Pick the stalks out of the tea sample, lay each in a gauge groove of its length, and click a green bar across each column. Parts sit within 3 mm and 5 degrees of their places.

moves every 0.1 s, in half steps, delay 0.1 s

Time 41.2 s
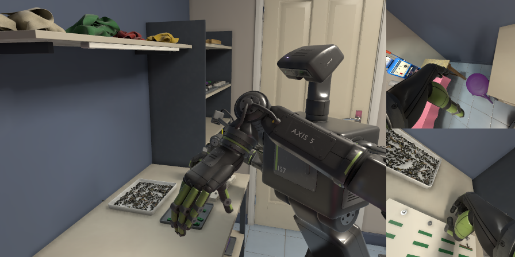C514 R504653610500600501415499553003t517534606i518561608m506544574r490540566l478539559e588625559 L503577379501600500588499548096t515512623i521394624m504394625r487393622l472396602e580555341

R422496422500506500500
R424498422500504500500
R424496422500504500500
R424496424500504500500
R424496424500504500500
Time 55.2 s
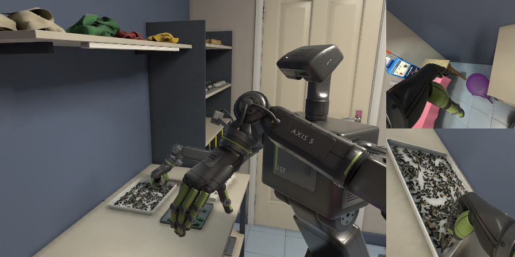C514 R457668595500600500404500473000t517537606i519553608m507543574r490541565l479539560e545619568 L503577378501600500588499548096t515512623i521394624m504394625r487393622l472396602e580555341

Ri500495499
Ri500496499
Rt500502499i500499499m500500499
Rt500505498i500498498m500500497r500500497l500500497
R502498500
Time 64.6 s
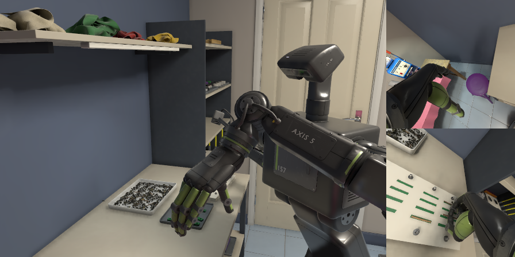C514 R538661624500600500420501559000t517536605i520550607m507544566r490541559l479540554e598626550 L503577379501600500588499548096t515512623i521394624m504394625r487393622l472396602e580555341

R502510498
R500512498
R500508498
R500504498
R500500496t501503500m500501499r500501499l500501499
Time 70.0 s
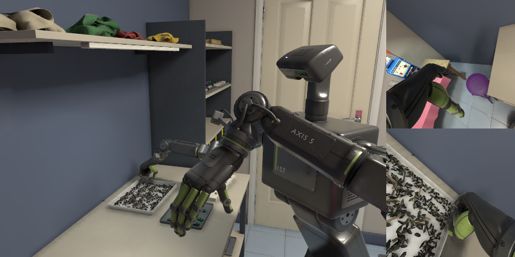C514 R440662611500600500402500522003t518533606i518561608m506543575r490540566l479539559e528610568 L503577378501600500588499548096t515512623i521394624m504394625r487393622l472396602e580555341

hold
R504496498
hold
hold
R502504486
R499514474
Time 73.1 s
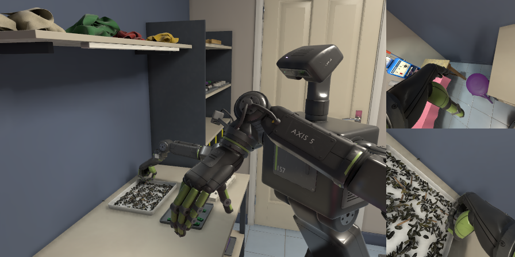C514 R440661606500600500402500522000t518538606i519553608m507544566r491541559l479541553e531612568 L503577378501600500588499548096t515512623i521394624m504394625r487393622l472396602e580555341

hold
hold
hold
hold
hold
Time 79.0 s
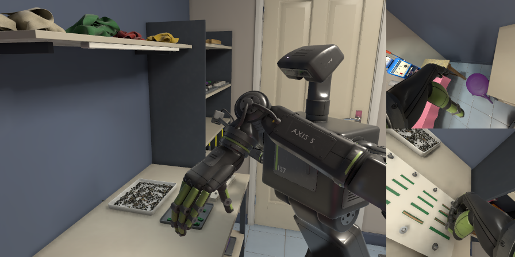C514 R534662629500600500408500540000t518538606i520553608m507544566r490542558l479541553e596621558 L503577379501600500588499548096t515512623i521394624m504394625r487393622l472396602e580555341

R500504498
R500500496t500504498
Rt500502498i500499499m500499502r500500502l501500501
Rt500498499i499504500m500499505r500499504l501498503
Rt500495500i499507500m500500506l501497504
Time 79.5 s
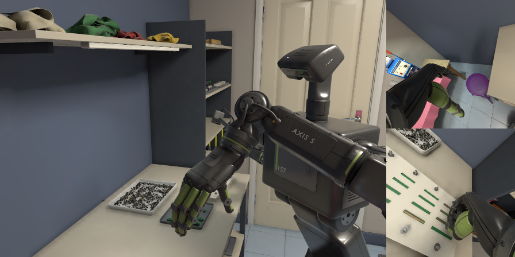C514 R534663628500600500408500540000t518538606i520553607m507544566r490542558l479541553e596622557 L503577379501600500588499548096t515512623i521394624m504394625r487393622l472396602e580555341

Ri499508501m500500503
Ri499507501m500500502r500500502l500500502
R500498498i499505502m500500502r500500502l500500502
R500492498i499504502r500500502
R502484504m500500502r500500502
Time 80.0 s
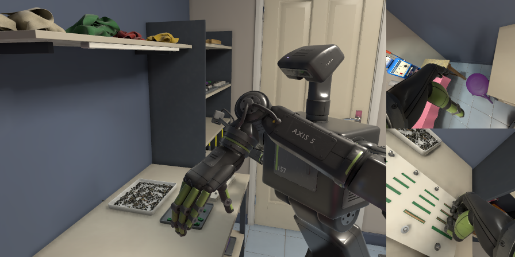C514 R534663628500600500408500540003t518534606i518560607m507544572r490541563l479539558e596622557 L504577379501600500588499548096t515512623i521394624m504394625r487393622l472396602e580555341

R511472526r500500502l500501501
R517466542i500498499
R515476532
hold
hold
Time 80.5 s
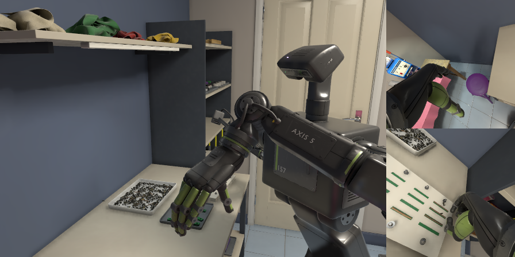C514 R537658635500600500408500540004t518533606i518562608m507543574r490540566l479539559e595617562 L503577379501600500588499548096t515512623i521394624m504394625r487393622l472396602e580555341

hold
R484482484500494500500
R461470471500484502500e490502504
R439474456500474502500
R424484444500468500500
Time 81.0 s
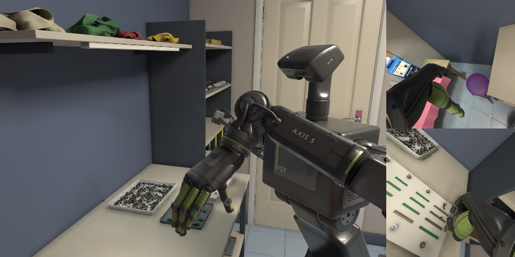C514 R533655632500600500406500535004t518533606i518561608m507543574r490541566l479539559e594617562 L504577379501600500588499548096t515512623i521394624m504394625r487393622l472396602e580555341

R416490438500464500500
R414494438500464500500
R416496438500464500500
R416496438500464500500
R416498438500464500500
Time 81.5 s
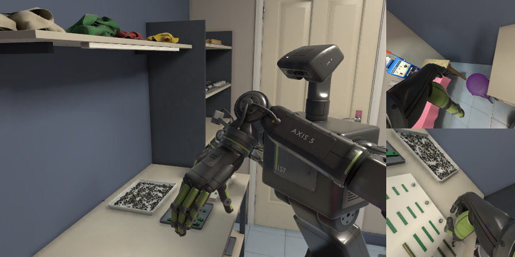C514 R511653616500600500400500503004t518533606i518561608m507543574r490541566l479539559e586618566 L503577379501600500588499548096t515512623i521394624m504394625r487393622l472396602e580555341

R416496438500464502500
R416496438498464502500
R418496440498464500500
R418496440500464500500
R416496438500464502500
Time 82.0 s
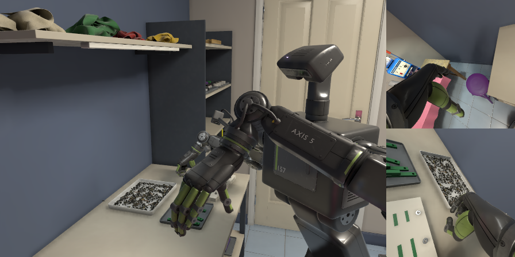C514 R488653600500600500405500469004t518533606i518561608m507543574r490541566l479539559e572618571 L503577379501600500588499548096t515512623i521394624m504394625r487393622l472396602e580555341

R418498438500466502500
R418496438500464502500
R418496440500464500500
R418496438500464500500
R418498438500466502500
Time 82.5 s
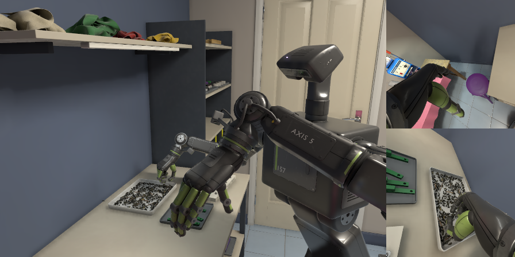C514 R463653582501600500423500436004t518533606i518561608m507543574r490541566l479539559e546613573 L503577379501600500588499548096t515512623i521394624m504394625r487393622l472396602e580555341

R420502440500466502500
R428516446500468502500
R437528452500472502500
R455532465500480502500
R473524477500488502500
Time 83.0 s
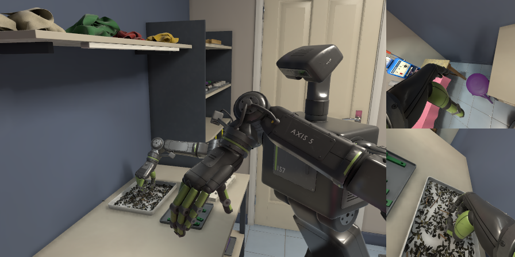C514 R444657569501600500443500418004t518533606i518561608m507543574r490541566l479539559e526608569 L503577378501600500588499548096t515512623i521394624m504394625r487393622l472396602e580555341

R490514488500494502500
hold
R504498498
hold
hold
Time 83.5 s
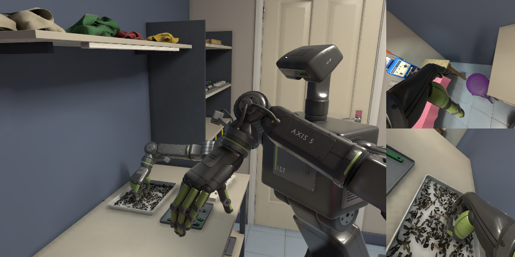C514 R440661566500600500448500415004t518533606i518561608m507543574r490541566l479539559e520607565 L503577379501600500588499548096t515512623i521394624m504394625r487393622l472396602e580555341

R510504496
R520518491500498500500
R526524489
R524522489
R518518491
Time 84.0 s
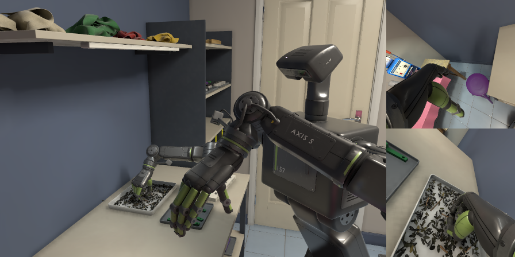C514 R443665565500600500449500414004t518533606i518561608m507543574r490541566l479539559e524610565 L503577378501600500588499548096t515512623i521394624m504394625r487393622l472396602e580555341

R510512496
R504508498
hold
hold
R504502500t500501499i500499500
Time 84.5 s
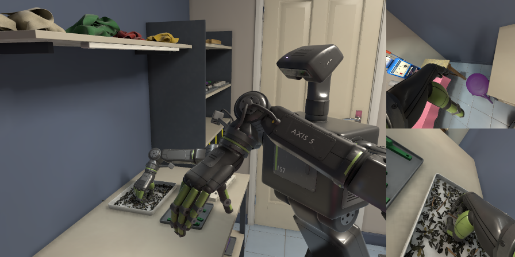C514 R445668564500600500448500414004t518533606i518561607m507543574r490541566l479539559e525612565 L503577378501600500588499548096t515512623i521394624m504394625r487393622l472396602e580555341

Rt500503499i500497499m500500497r500500497l500500498
hold
R504496500m500500497r500500497l501500497
R504490500i500498500m500500497r500500497
R504484500m500500497r500500497l501501498
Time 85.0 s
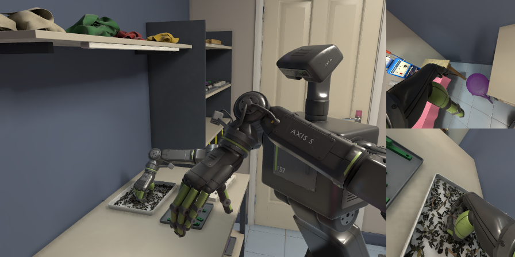C514 R445668563500600500448500414000t518536605i519558606m507544571r490540563l479539557e526612565 L503577378501600500588499548096t515512623i521394624m504394625r487393622l472396602e580555341

Rt500501500i500499500m500500497r500500497l500500498
Rt500503501i500497501m499500506r500500505l500499504
hold
R502490500t499496501i499504501l500500504
R502472500
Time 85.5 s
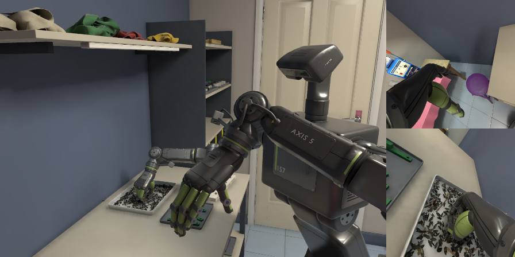C514 R446667564500600500448500414000t518539606i519555607m506543573r490540565l479539559e526612566 L503577378501600500588499548096t515512623i521394624m504394625r487393622l472396602e580555341

R504464500t500495500
R504476498
hold
hold
hold
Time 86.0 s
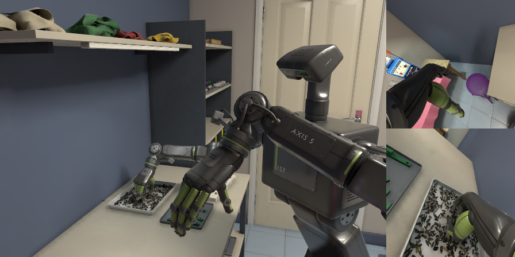C514 R446662563500600500449500414004t518533606i518560608m506544575r490540566l479539560e527610567 L503577379501600500588499548096t515512623i521394624m504394625r487393622l472396602e580555341

R502496500
hold
R504496500
R506496502
hold
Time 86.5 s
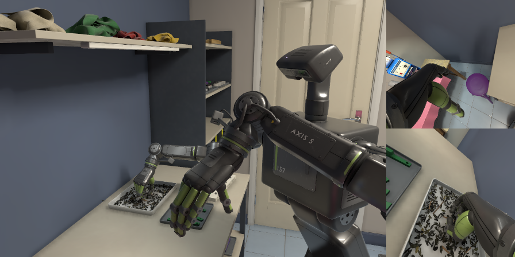C514 R446661564500600500449500414004t518533606i518560608m506544575r490540566l479539560e527610567 L503577379501600500588499548096t515512623i521394624m504394625r487393622l472396602e580555341

hold
hold
hold
R502496498
Ri500501500
R498496502500508500500
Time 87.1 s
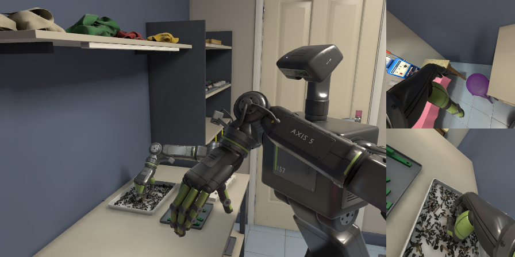C514 R446661564500600500449500414004t518533606i518560608m506544575r490540566l479539560e527610567 L503577378501600500588499548096t515512623i521394624m504394625r487393622l472396602e580555341

R494494504500518500500
R490496506500528500500
R486496506500534500500
R484494508500536502500
R484496508500538502500
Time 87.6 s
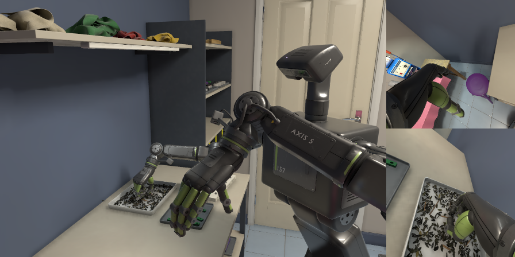C514 R443661565501600500433500426004t518533606i518561608m506544575r490540566l479539560e529611568 L503577379501600500588499548096t515512623i521394624m504394625r487393622l472396602e580555341

R484498508500538500500
R484496506500538500500
R484496506500536500500
R484496508500536502500
R484496508500538502500
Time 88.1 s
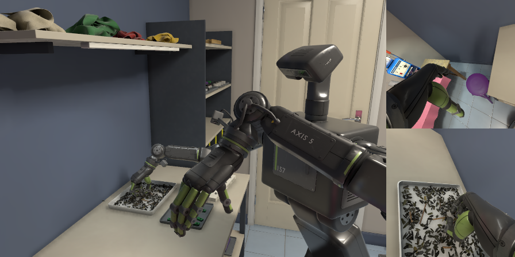C514 R438661567501600500412500453004t518533606i518561608m506544575r490540566l479539560e531613568 L503577378501600500588499548096t515512623i521394624m504394625r487393622l472396602e580555341

R484498508500538500500
R484496506502536500500
R484496506502536500500
R484496508500538502500
R484496508500538502500
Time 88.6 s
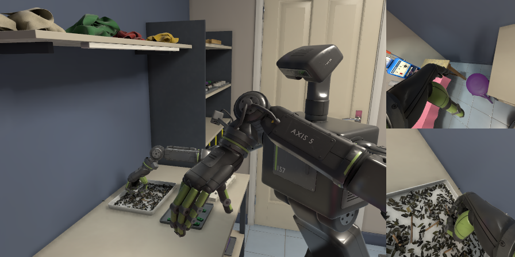C514 R433661570501600500401501487004t518533606i518561608m506544575r490540566l479539560e531615566 L503577378501600500588499548096t515512623i521394624m504394625r487393622l472396602e580555341

R484498506500536500500
R486500506500532500500
R490500504500526500500
R494500502500518500500
R498498500500510500500
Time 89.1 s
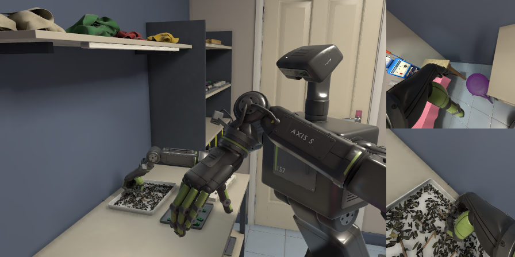C514 R428661572500600500402500520004t518533606i518561608m506544575r490540566l479539560e528617563 L503577378501600500588499548096t515512623i521394624m504394625r487393622l472396602e580555341

hold
R502496500
hold
hold
hold
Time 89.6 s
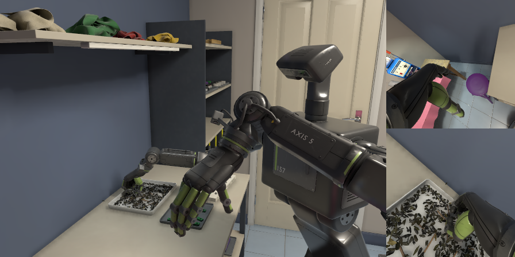C514 R428662572500600500403500522004t518533606i518561608m506544575r490540566l479539560e527617563 L503577379501600500588499548096t515512623i521394624m504394625r487393622l472396602e580555341

R500508488
R497518476502502502500
R497522472
R497516476
R500508486
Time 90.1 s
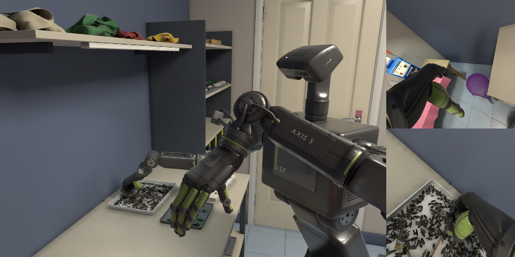C514 R427665569500600501403500523004t518533606i518561608m506544575r490540566l479539560e527619560 L503577378501600500588499548096t515512623i521394624m504394625r487393622l472396602e580555341

hold
hold
hold
hold
hold
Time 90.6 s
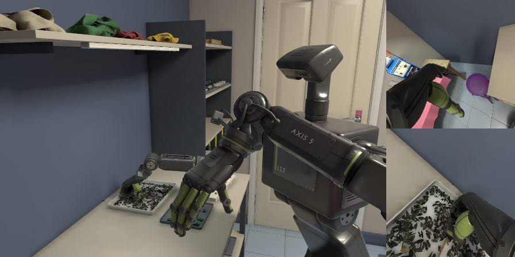C514 R427667567500600501403500523004t518533606i518561608m506544575r490540566l479539560e527620559 L503577379501600500588499548096t515512623i521394624m504394625r487393622l472396602e580555341

hold
hold
R504498498
R504502498
R502504500
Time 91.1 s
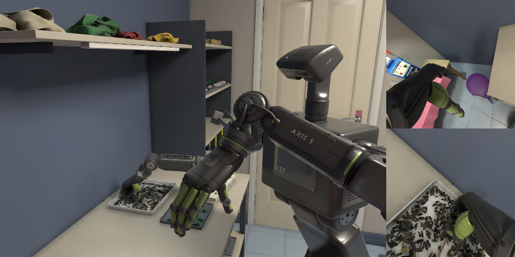C514 R427667567500600501403500523004t518533606i518561608m506544575r490540566l479539560e527620559 L503577379501600500588499548096t515512623i521394624m504394625r487393622l472396602e580555341

R502504500
R502502498
R502504500
R502504500
R502496500t500499501
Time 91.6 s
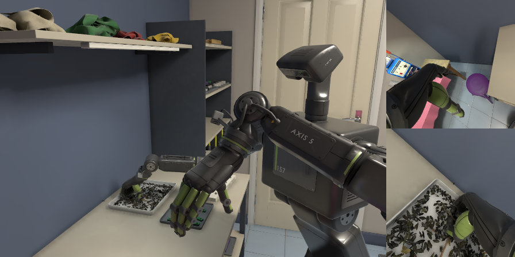C514 R427668567499600501403499523004t518533606i518561607m506544575r490540566l479539560e527620559 L503577378501600500588499548096t515512623i521394624m504394625r487393622l472396602e580555341

R504496500
hold
hold
hold
hold
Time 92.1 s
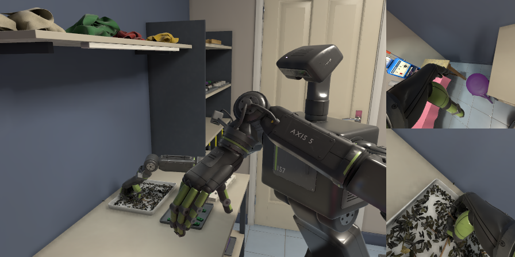C514 R427668567500600501403499523005t518533607i518561607m506544575r490540566l479539560e527620559 L503577379501600500588499548096t515512623i521394624m504394625r487393622l472396602e580555341

Rt499500500
Ri499501501
R502500500t500505500i500496501
Ri500495500
Ri501495500
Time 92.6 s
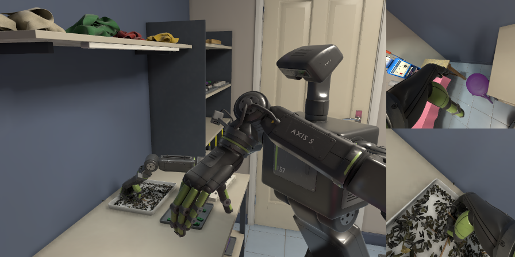C514 R427668567499600501403499523003t517534606i518561608m506544575r490540566l479539560e527620559 L503577378501600500588499548096t515512623i521394624m504394625r487393622l472396602e580555341

Ri501495500
R504500498i501495500
Rt500501500i500495500
Rt500502500i499500500
Rt500504500i500501500
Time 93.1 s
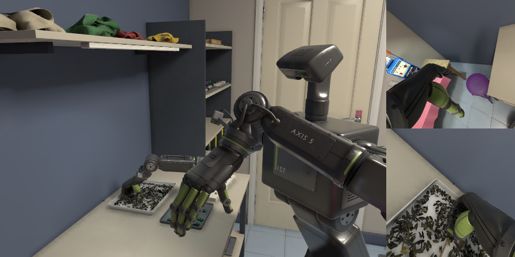C514 R427668567499600501403499523000t518537607i519554608m506543575r490540566l479539560e527620559 L503577379501600500588499548096t515512623i521394624m504394625r487393622l472396602e580555341

Rt500505500
Rt500501499i500498499m500500499
Rt500502498i500495498m500500497r500500497l500500498
Rl501500497
Ri501495498m500500497r500500497
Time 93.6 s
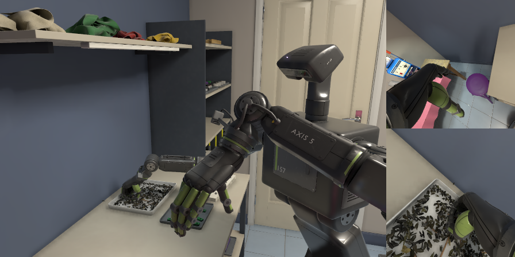C514 R427668567499600501403499523000t517540606i519554608m506544573r490540565l479539559e527620559 L503577378501600500588499548096t515512623i521394624m504394625r487393622l472396602e580555341

R504494500m500500497r500500497l501500497
R504486500m500500497r500500497
R504466500m500500497r500500497l500500498
R502452500
R502464500m500500497r500501498l500501498
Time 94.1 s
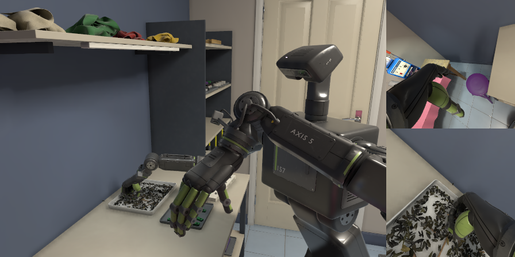C514 R427665567500600501403500523000t517539606i519553608m506544569r490540561l479539555e527620560 L503577379501600500588499548096t515512623i521394624m504394625r487393622l472396602e580555341

hold
hold
hold
hold
hold
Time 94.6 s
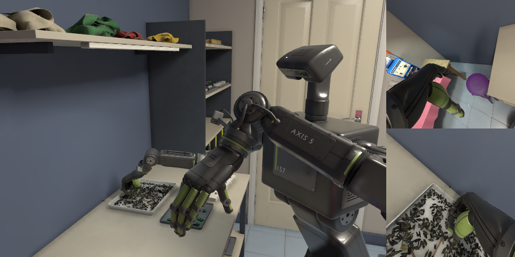C514 R427661567500600501403500523000t517539606i519553608m506544566r490541559l479540553e527618561 L503577378501600500588499548096t515512623i521394624m504394625r487393622l472396602e580555341

hold
hold
hold
hold
hold
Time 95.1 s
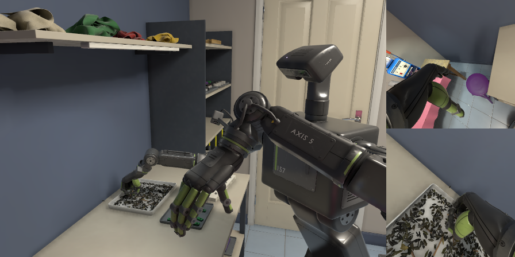C514 R427661567500600501403500523000t517539606i519553608m506544566r490541559l479540553e527618561 L503577379501600500588499548096t515512623i521394624m504394625r487393622l472396602e580555341

hold
hold
R522480505498502500500
R544464515498504500500
R571460528500506500500
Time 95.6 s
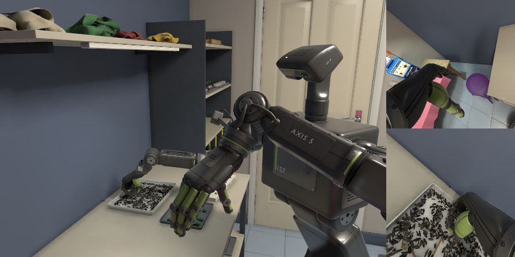C514 R430659568500600500403500524000t517539606i519553608m506544566r490541559l479540553e531618563 L503577378501600500588499548096t515512623i521394624m504394625r487393622l472396602e580555341

R589468533500506500500
R599482537498506498500
R601494539498506498500
R603498539500506498500
R603500539500508500500
